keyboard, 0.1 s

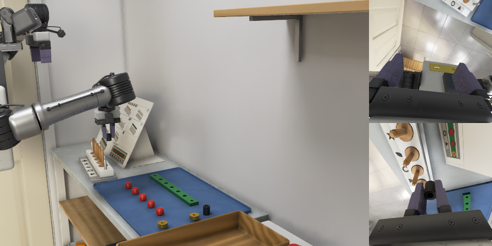R -324 443 1764, 0 100 -1, 93 0 36, 20. L -562 128 1746, 0 100 0, 60 0 -80, 94. Base. Camera 596, -1 22 97, 100 3 0

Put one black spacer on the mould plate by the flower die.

R> a13 r1 w20 x20
